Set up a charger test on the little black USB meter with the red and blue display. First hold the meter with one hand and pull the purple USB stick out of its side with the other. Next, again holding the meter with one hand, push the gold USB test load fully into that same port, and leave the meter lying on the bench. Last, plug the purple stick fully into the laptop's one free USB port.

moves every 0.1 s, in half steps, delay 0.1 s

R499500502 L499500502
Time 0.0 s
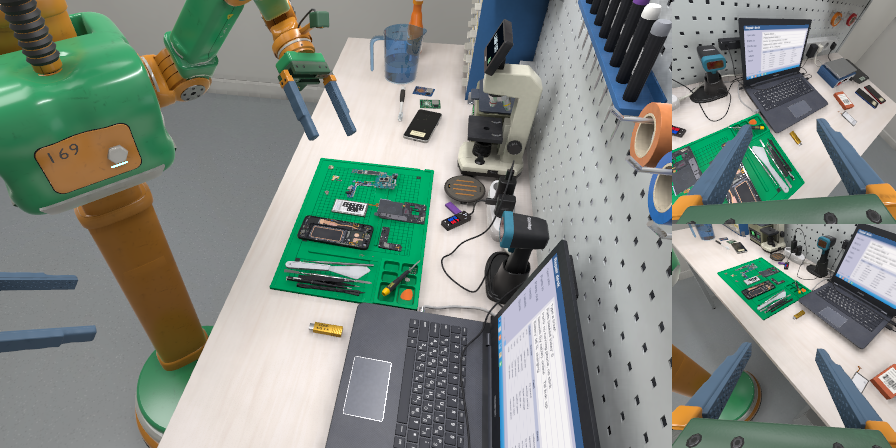C545 R417626338565560546556504417080e340611335 L496616415538556427432463436080e465552420

hold
L496502501501500502500
R498500501 L495506504502498506500
L491508507503498512500
L488512508503496518500
L484516511504496522500
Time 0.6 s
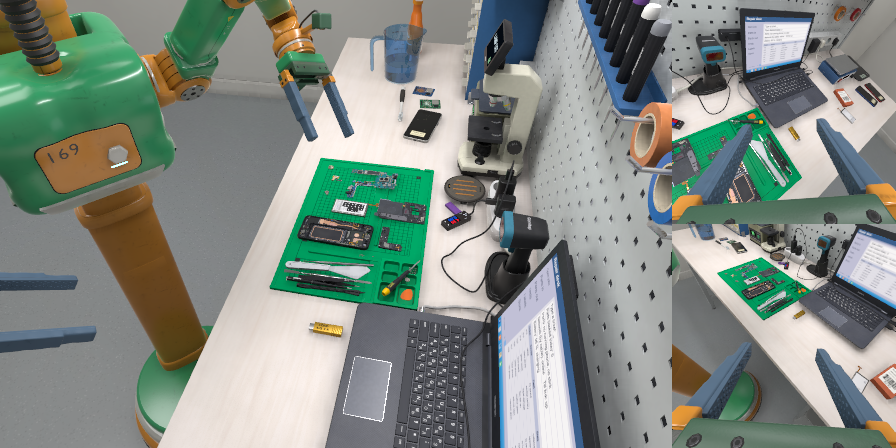C545 R417626338565560546556504417080e340611335 L494618416535560428436460435080e466553419

L483520513507494525500
L480522516509492531500
L476524519512488534500
L474526524515486539500
L469526530518484543500
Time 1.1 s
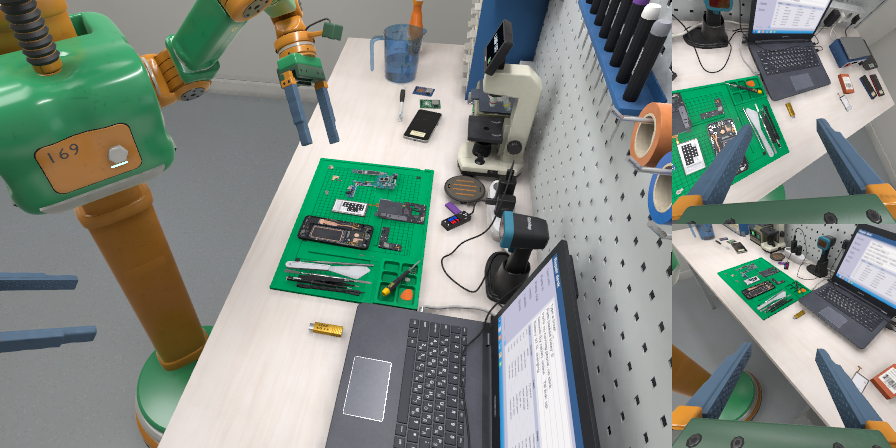C545 R417626338565560546556504417080e340611335 L489624420521574436455450426080e468556415

L466526535521480546500
L461524540524476549500
L459520545531472551500
L458516549537466552500
L455510552542462553500
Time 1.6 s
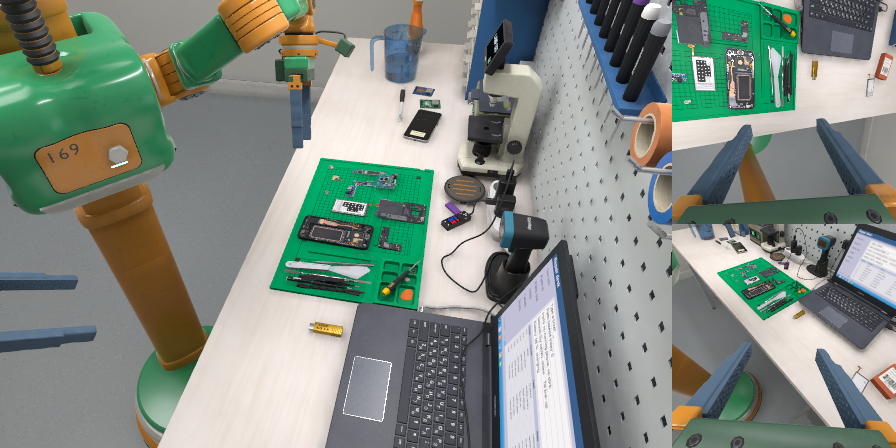C545 R417626338565560546556504417080e340611335 L480630431494591460496459409080e471564408

L450502558548458553500
L450492564558454552500e509552473
L452480566568450549500e505552474
L454468567575448545500e505558474
L458456564584448539500e507570479
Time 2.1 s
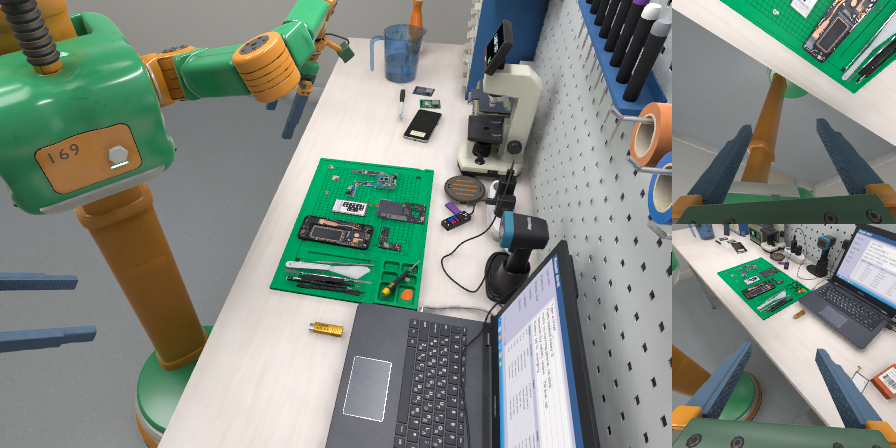C545 R417626338565560546556504417080e340611335 L467628447458591501544522413080e475578401

L463444560595450534500e503576482
L469430552604452529500e498576484
L477418542614456522500e495576491
L488408530623464515500e493578498
L500402515629472509500e491580505
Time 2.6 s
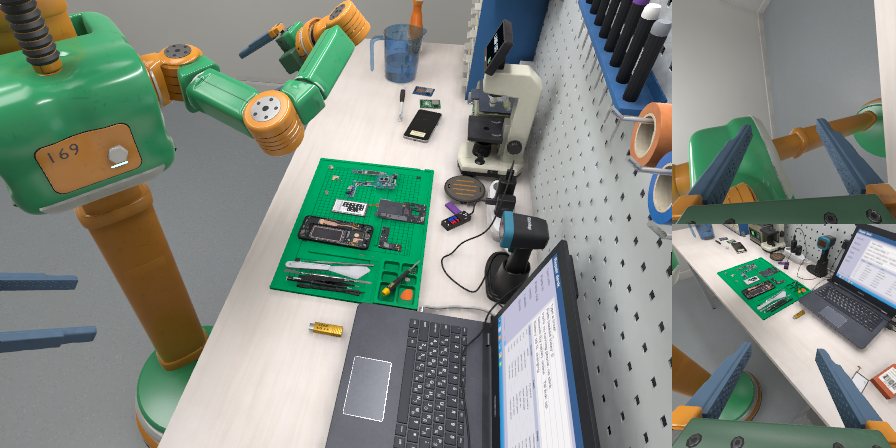C545 R417626338565560546556504417080e340611336 L459609461426549547554584497080e475597397

L513398496637484505500e486582510
L526400476642498502500e482582516
L539406454648512500500e477582523
L548410426657524504500e474584534
L550414388660524515500e475584553
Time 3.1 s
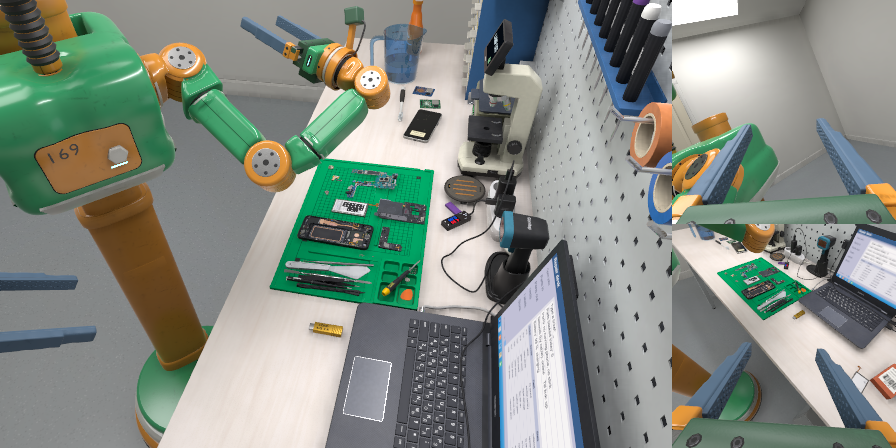C545 R417626338565560546556504417080e340611335 L467582454424469557554518582080e471619400

L533422345650492530500e488572576
L505446318612428522500e509546591
L492482315571376488500e527518596
L498518338539360445500e536496590
L517546368523368412500e535480581
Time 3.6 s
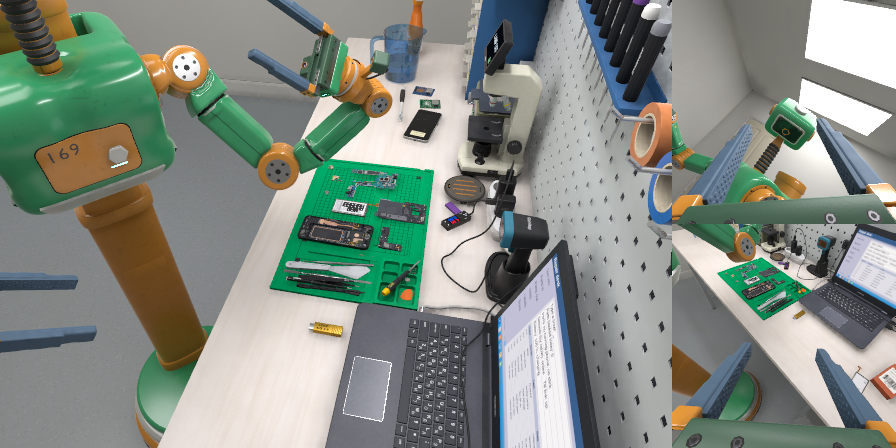C545 R417626338565560547556504417080e340611336 L471569409432439459509438578080e471634420

L539562395519384391500e531472574
L561572421522398373500e529466573
L580574451529416361500e525460568
L594568480539434352500e522452562
L601554503549452349500e520446555
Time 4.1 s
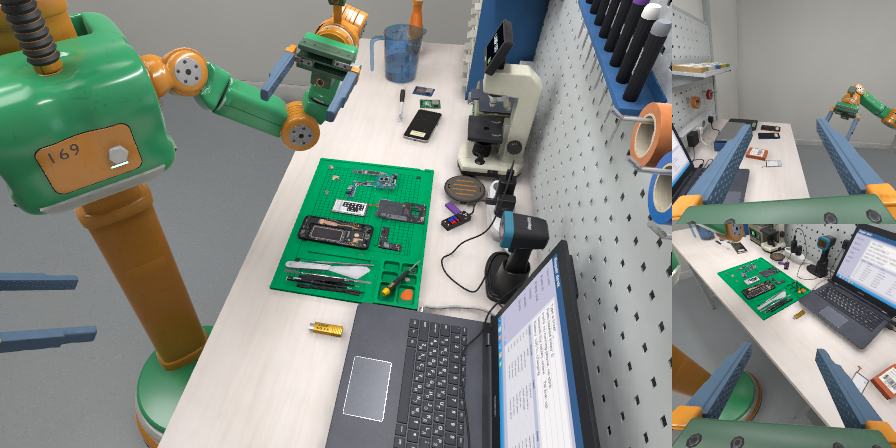C545 R417626338565560547556504417080e340611335 L488588387477514404403492522080e479626440

L593538513559472355500e518444543
L571528503565496369500e518446526
L533528476555522408500e516460500
L490534451537536454500e515476473
L464536438525540485500e514484463
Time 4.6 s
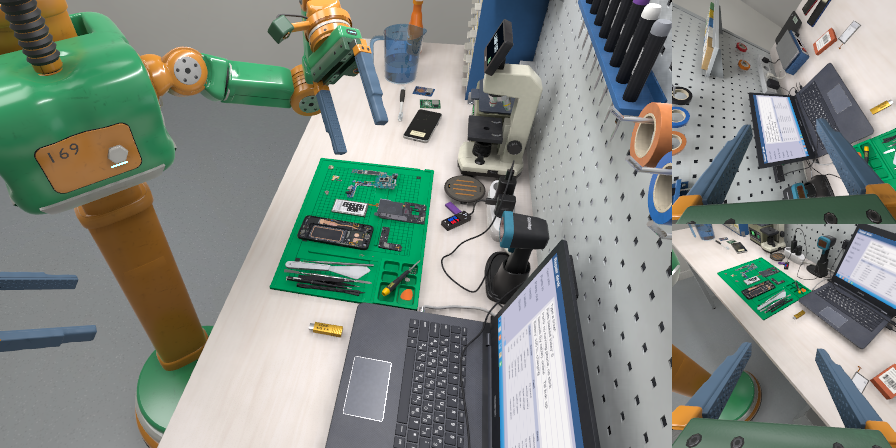C545 R417626338565560546556504417080e340611335 L505599384523556421445575537080e484613448

L451534437519542495500e512486463
L444532443520542496500e511486459
L444530449520540496500e510484462
L446530455519540495500e509480464
L450530462519538493500e507480465
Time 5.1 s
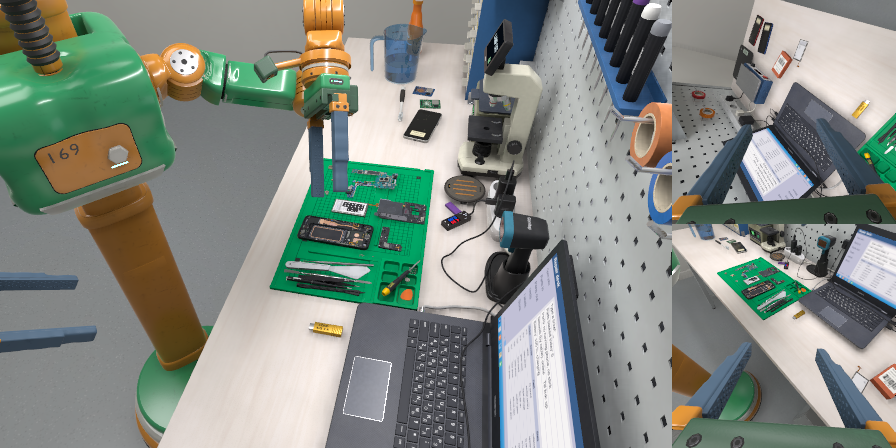C545 R417626338565560546556504417080e340611335 L493609368498572431467565569080e487609438

L456530471518534491500e505478467
L460528476518530491500e504476472
L466528483520528490500e504470470
L472528489520526490500e503470472
L477526494520524488500e501474481
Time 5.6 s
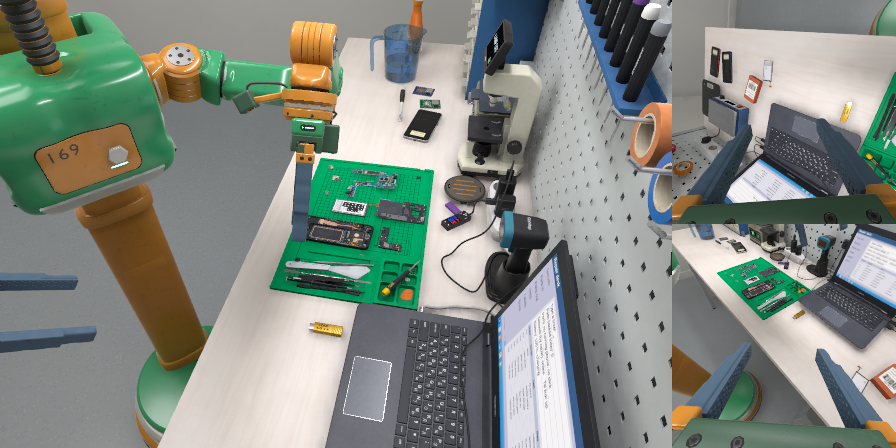C545 R417626338565560546556504417080e340611336 L483619361487585449494550586080e489603430

L485524498518520489500e500474479
L492524502518516491500e500476485
L497522505518514489500e500476485
Re502500499 L502520508518512489500e498474486
L507520510516510489500e497474490
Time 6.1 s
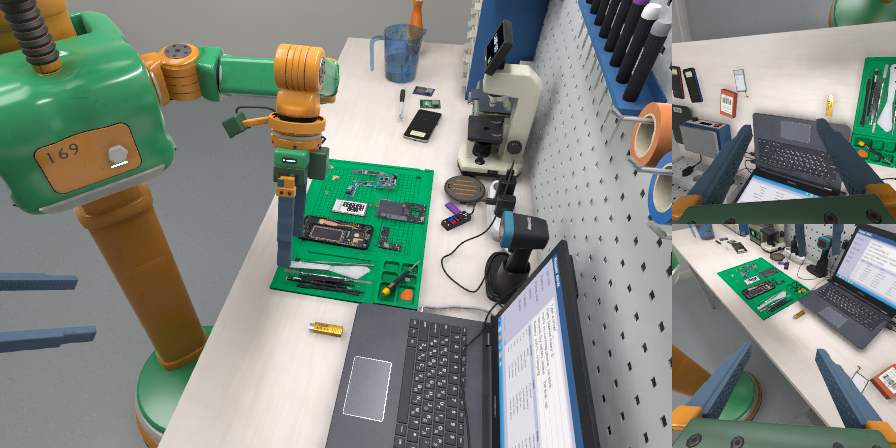C545 R417626338565560546556504417080e340611336 L481626361490594468513533593080e489596425

L510516512516508489500e497478488
L512514513514506490500e497478488
L512512513514504490500e496480495
L513510515512504492500e496480495
L514506513510502493500e496482495
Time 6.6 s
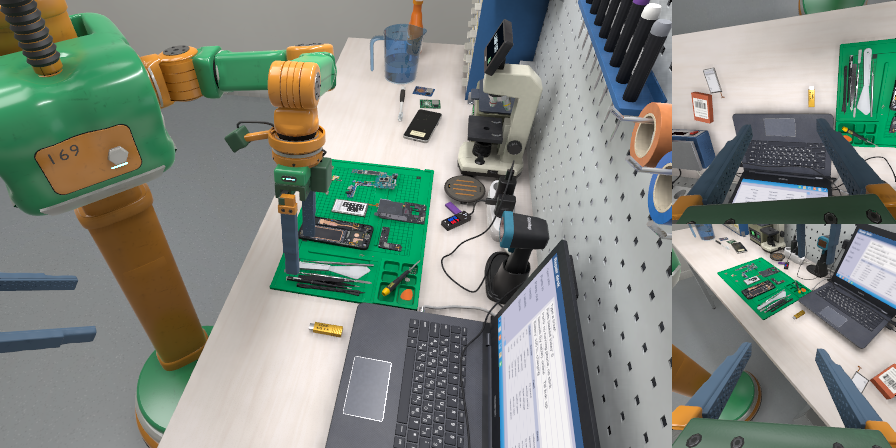C545 R417626338565560546556504417080e340611335 L484630364498598482522518596080e488589423

L514506513510502491500e497486497
L514506513509500493500e497488497
L512504513507500494500e498490492
L512502511507500494500e497490497
L508500508505500496500
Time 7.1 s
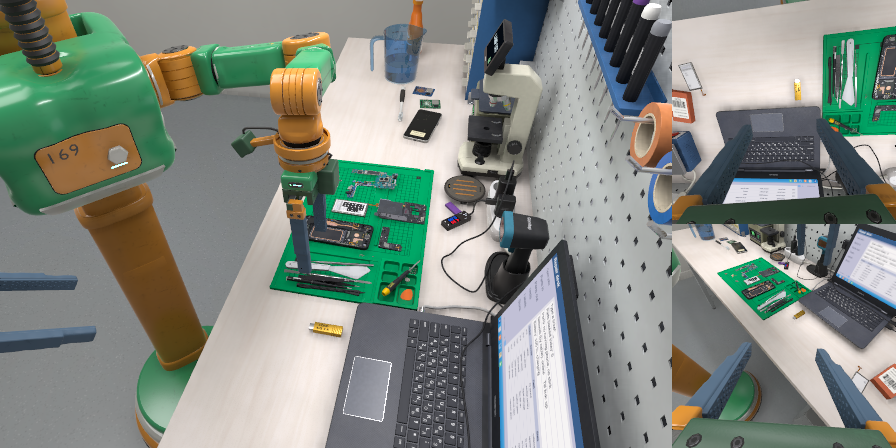C545 R417626338565560547556504417080e340611336 L488632367504600491524508597080e487585422

L504500507503500497500
L504500505
L501500504
L499500504502500499500
L499500502
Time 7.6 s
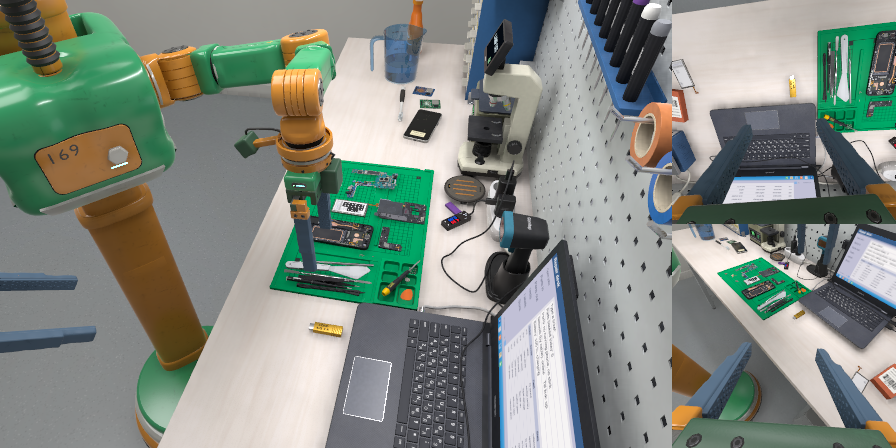C545 R417626338565560547556504417080e340611335 L490632368505600493524505597080e487584422

hold
hold
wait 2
L497500505
hold
hold
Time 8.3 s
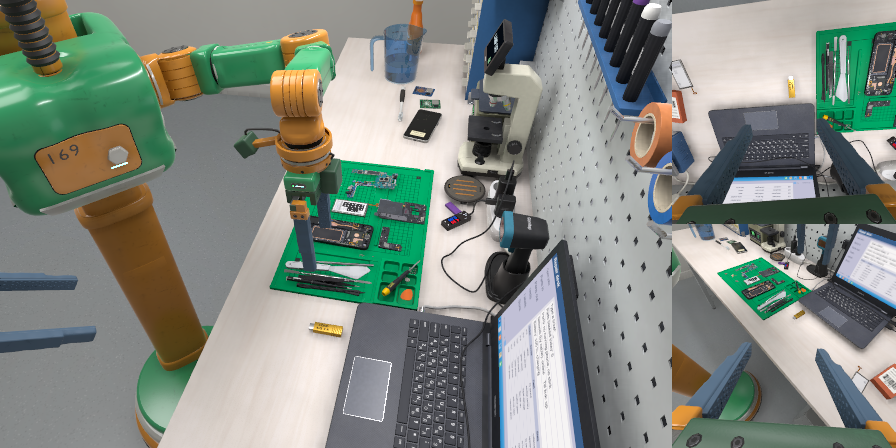C545 R417626338565560547556504417080e340611336 L490632368506600494524505597080e487584422

hold
R499504502 L498502501
R499512502e502512499 L498512501e500510500
R499522502e502524499 L499522502e500522500
R499532502e504534499 L499532502e500534500
R498542501e502540499 L499542502e500540500
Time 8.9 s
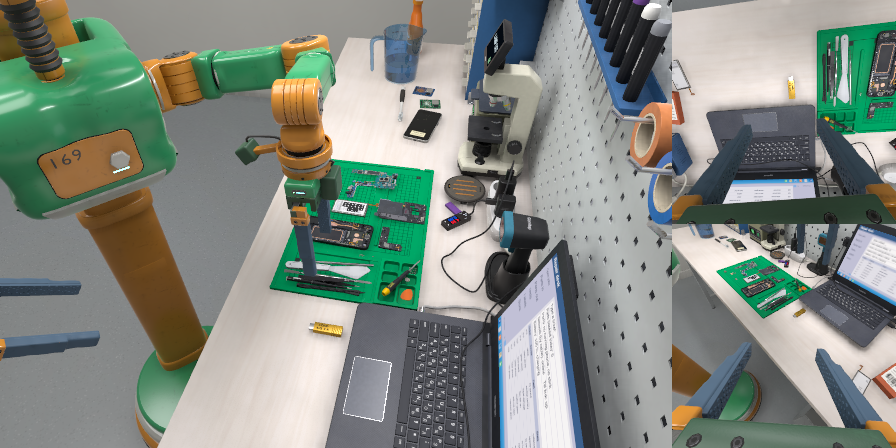C545 R417629338565560546556504417080e340614336 L490635368506600494524505597080e487587422

R498550501e500546500 L499550502e500544500
R499548502e500546500 L499548502e500546500
R499546502e502546499 L498546501e499546498
R499542502e504544499 L498542501e499544498
R499540502e502542499 L499540502e499542498
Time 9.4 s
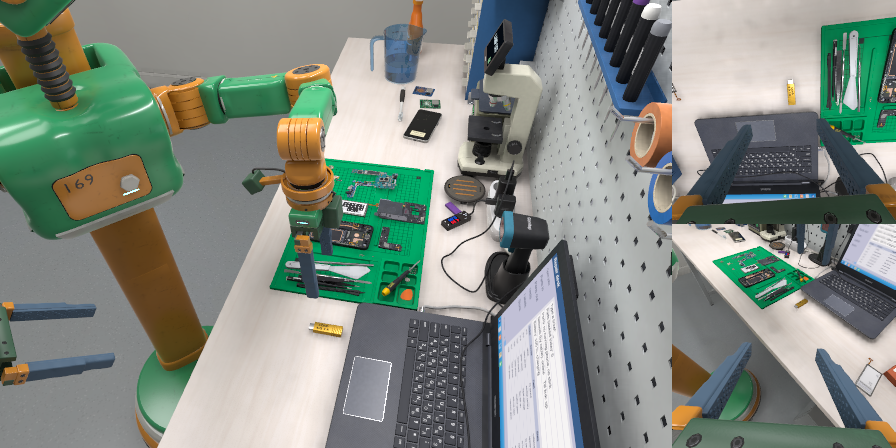C545 R417643338565560547556504417080e339626336 L490649368506600494524505597080e487599422

R499542502e502542499 L499540502e499542498
R498542501e502542499 L499542502e499542498
R498542501e502542499 L498542501e499542498
R499542502e502542499 L498542501e499542498
R499542502e502542499 L498542501e499544498
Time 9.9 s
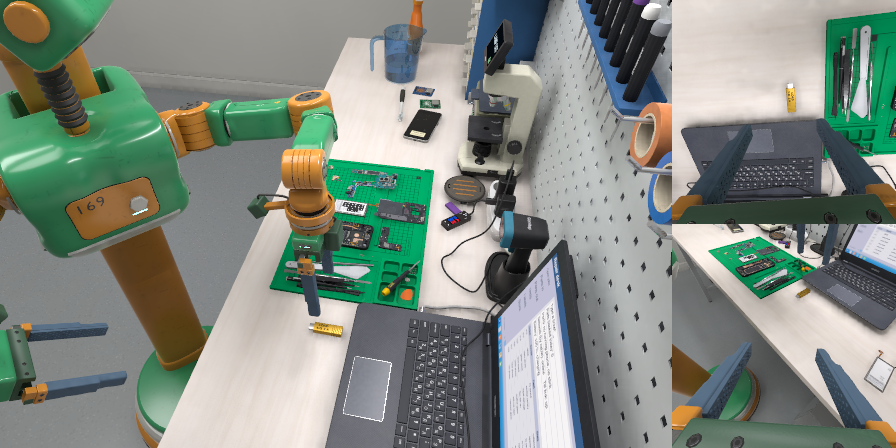C545 R417654338565560547556504417080e339638336 L490661368506600494524505597080e487610422

R499540502e504542499 L499540502e499542498
R499538502e504542499 L499538502e499542498
R499540502e502542499 L499538502e499542498
R498540501e502540499 L499540502e499540498
R498540501e502540499 L498540501e499540498
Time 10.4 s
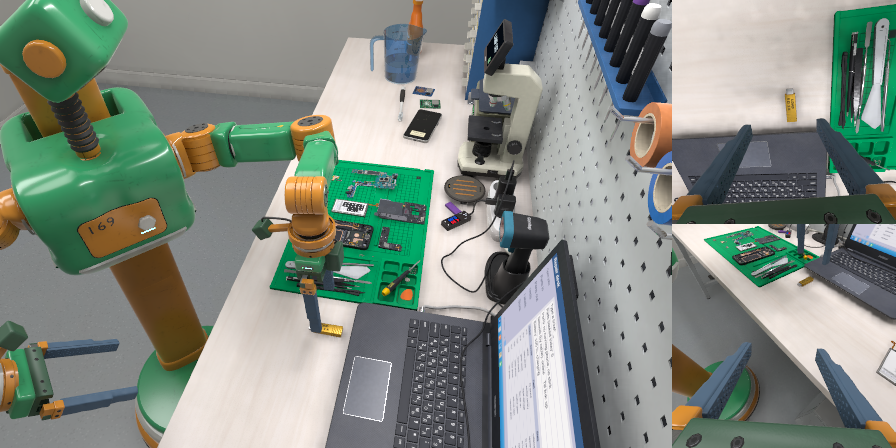C545 R417666338565560547556504417080e339649336 L490672368506600494524505597080e487622422

R499538502e502540499 L498540501e499540498
R499536502e504540499 L499536502e499540498
R500530500e505536496 L499528502e499536498
R500520500e505526496 L499518502e499526496
R499508502 L498508501
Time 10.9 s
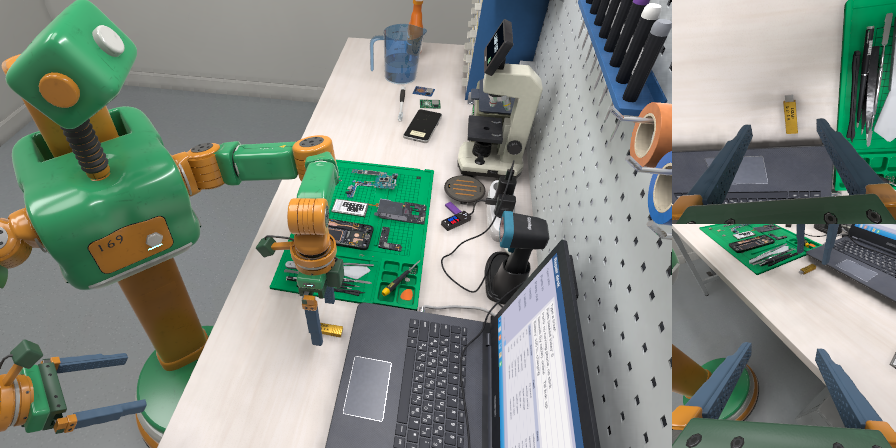C545 R417675338565560546556504417080e340660336 L490681368506600494524505597080e487633422

hold
hold
hold
L501502502500500500460
L501506504500500500460
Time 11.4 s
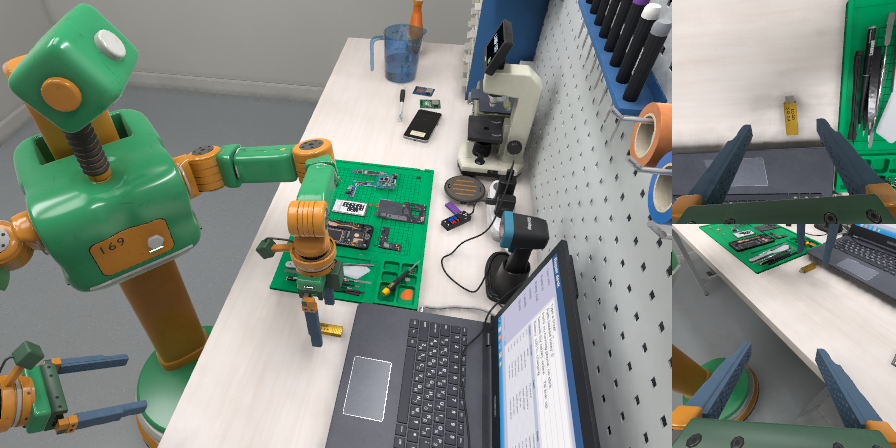C545 R417676338565560546556504417080e340661336 L490682368506600494524505597078e487634422

L501508504501500502467
L501510504
L501510504502500501500
L501510504502500501500
L501510504502500501500
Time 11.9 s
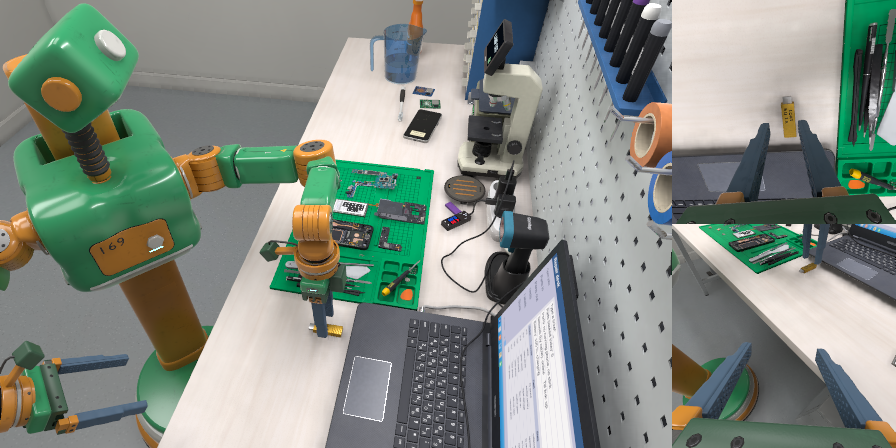C545 R417676338565560546556504417080e340661336 L490684369504600495524504597034e487635422

L501510504502500501500
L501510504
L503510503501500502500
L503508503501500502500
L501508504502500501500
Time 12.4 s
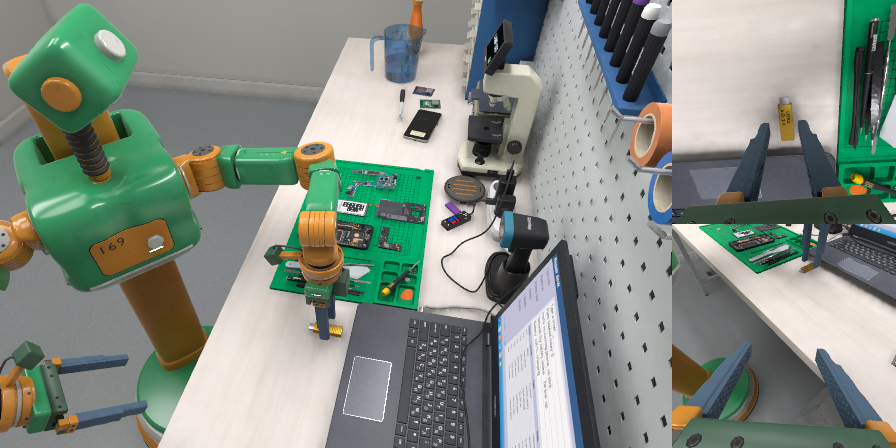C545 R417676338565560546556504417080e340661336 L491687369502600497524503597034e487636422

L501510504502500501500
L501510504502500501500
L501510504502500501500
L501508504501500502500
L501508504501500502500
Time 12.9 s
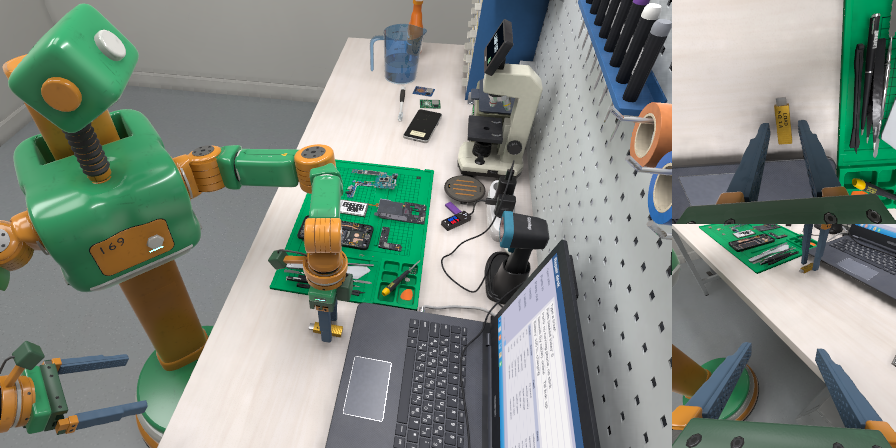C545 R417676338565560546556504417080e340661336 L492689370501600499524501597034e487637421

L501508502
L499508502
L499508502
L499500502
hold
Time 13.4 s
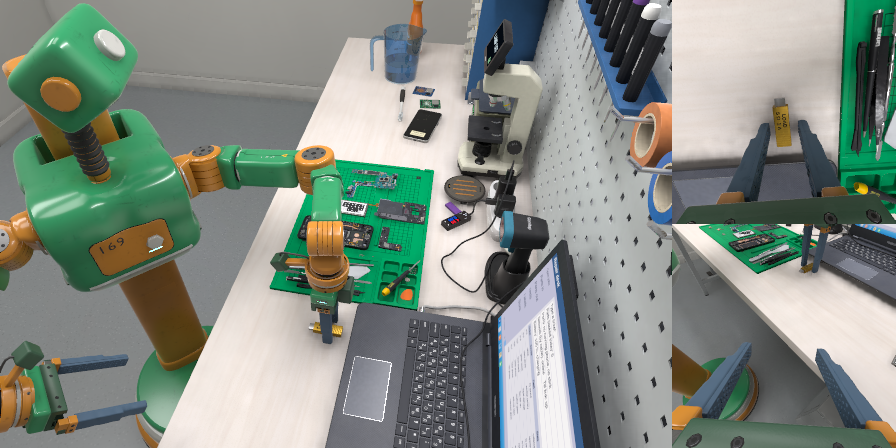C545 R417676338565560546556504417080e340661336 L492691370500600500524500597034e488638421

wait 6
L498498501500500500466
hold
hold
hold
hold
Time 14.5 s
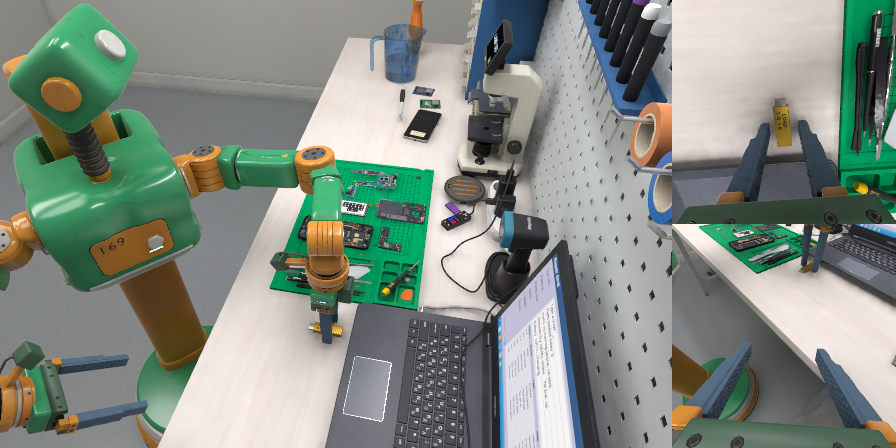C545 R417676338565560547556504417080e340661336 L492691370500600500524500597026e487638421

hold
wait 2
R499500502500500500462 L502488506500496500500
L506474513500492500500
L510458520500486500500
L513448525500478500500
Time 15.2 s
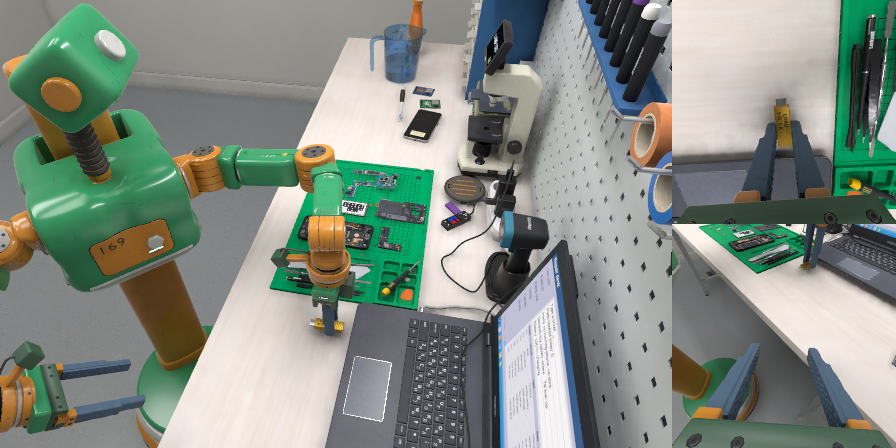C545 R417676338565560547556504417048e340661336 L493688371500600500521501598017e488637422

L520454536500466500500
R501498504 L527466544502456499500
R515494515501502496500 L532480553502446501500
R533492530504504491500 L535490559502436501500
R555486549508506483500 L538494562502432499500
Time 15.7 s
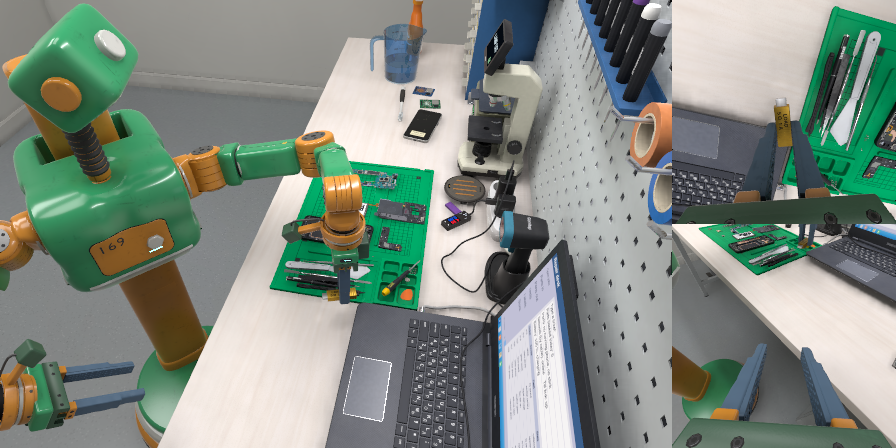C545 R419675339566559546555504417042e340662336 L499677381500600499485501599017e488634429

R574480564511510478500 L538494562502432499500
R583476572510510476500 L538496560502434499500
R583474574511510474500 L538498560502432499500
R583476574511510474500 L538502560502432499500
R581480573510510476500 L538506560502432499500
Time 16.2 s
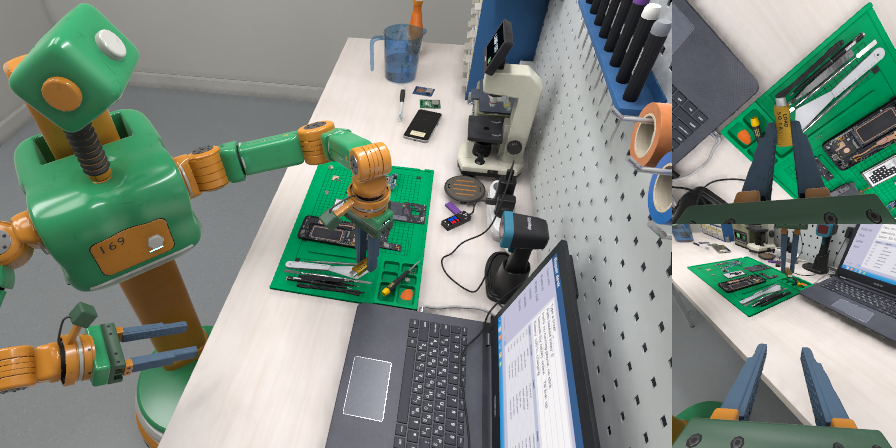C545 R439670356579542544549501413042e347668336 L511676398500600499428500570017e488636440

R578488569511510478500 L538510560502432499500
R575496568509508481500 L536512561502432499500
R573500569508506483500 L535514559502432499500
R573502569508506483500 L537516558502432499500
R572504565506508484500 L537516556502436499500
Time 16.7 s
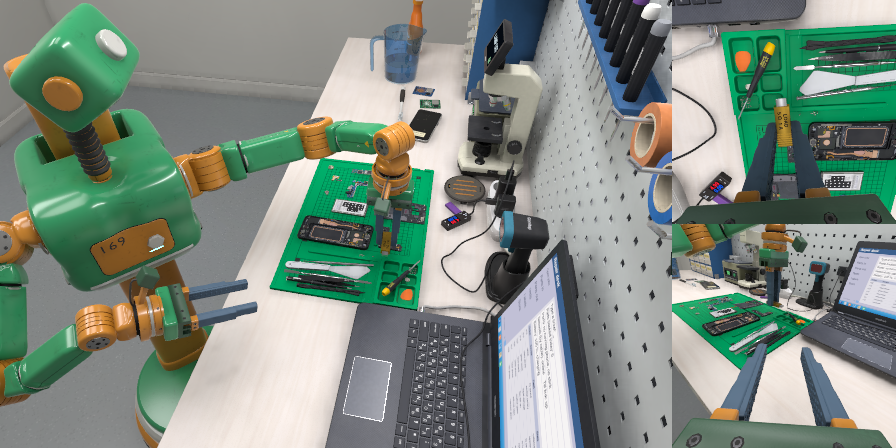C545 R462668375588524541542500409042e365677341 L521678414500600499401500512017e487638447

R569504561506508486500 L534516555501440498500
R553502549505506488500 L528520548503452497500
R535502534502504491500 L524524541504464499500
R515502517501502496500 L516522529502478499500
L509516516501488498500
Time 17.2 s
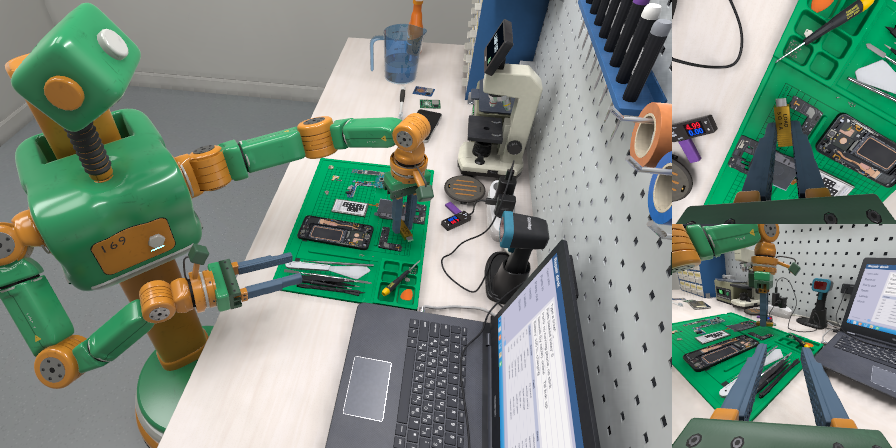C545 R479668389592511537537500407042e379685354 L531684427500600500407500464017e487639449

L502506508
L499500502
hold
hold
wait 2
L495498497
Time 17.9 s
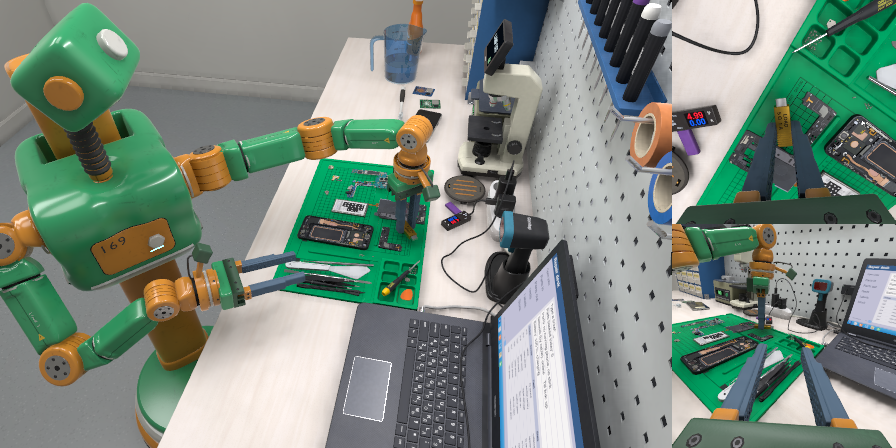C545 R479669390592511536537500407042e380685355 L532686429500600501409501459017e487640450

hold
hold
hold
L498502501
L496506501
L496508501
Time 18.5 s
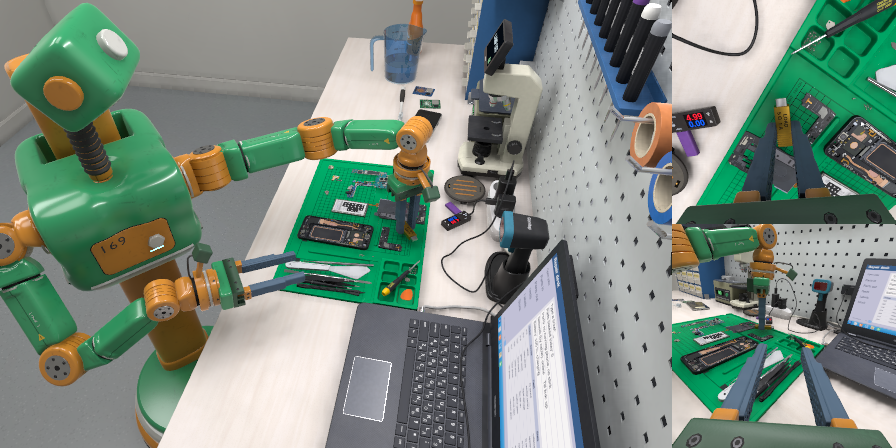C545 R479669390592511536537500407042e380685355 L532686429500600501409501459017e487640449

L496508501498498501500
L496508501
L496506501
L498506501
L498506501
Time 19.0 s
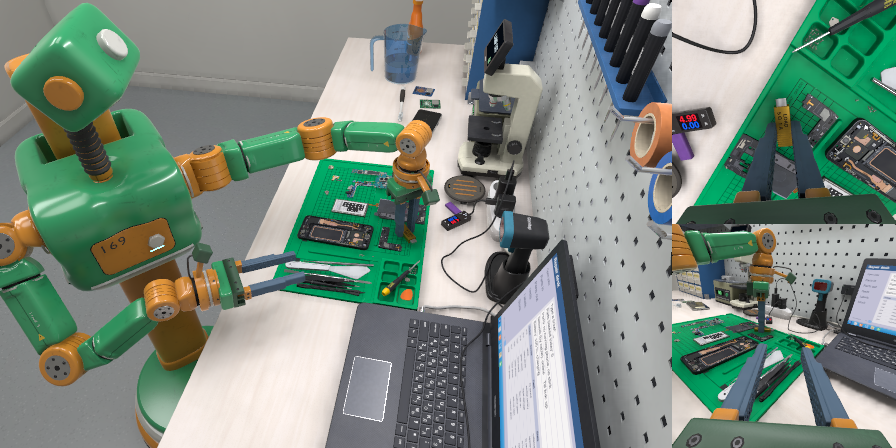C545 R479669390592511536537500407042e380685355 L532689429500600500409500458017e487641450

L496506501
L496504501
L496498501
hold
hold
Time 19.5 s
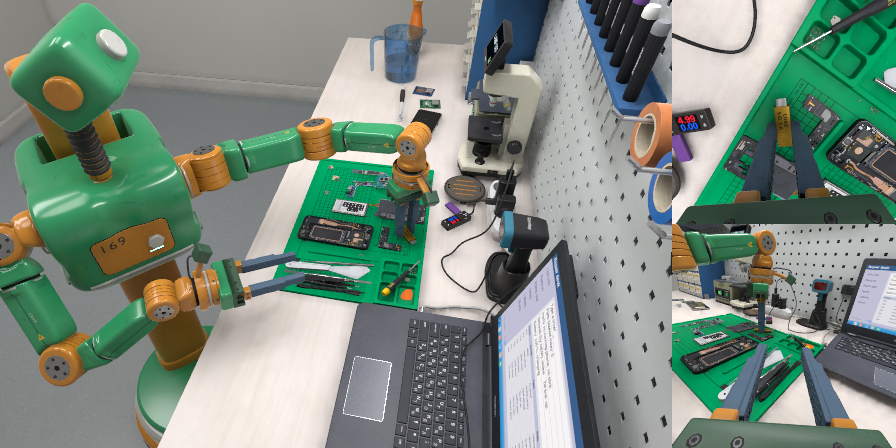C545 R479669390592511536537500407042e380685355 L532690429500600500409500458017e487641451

hold
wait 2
L498500499499500498515
hold
L496498501
hold
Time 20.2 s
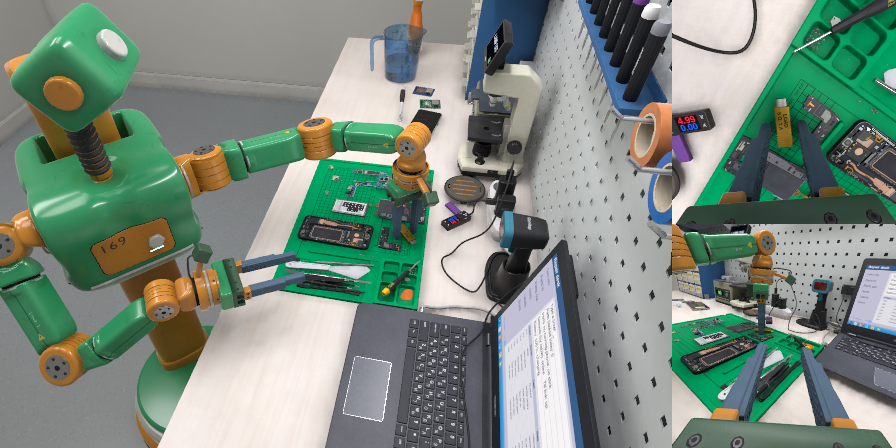C545 R479669390592511536537500407042e380685355 L532690429501600500409501458032e486641451

hold
hold
L496490501499496498500
L498478501498488494500
L501470502497478488500
L507466502495466483508
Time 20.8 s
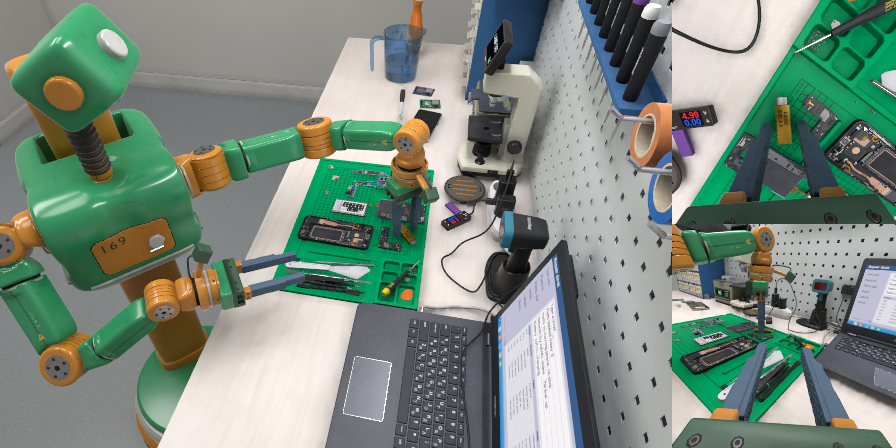C545 R479669390592511536537500407042e380685355 L532687429503600499411502454032e486641452

L516470504492452477500
L524480506490440474500
L531486508489434470500
L532486510491434467500
L532488512491434467500
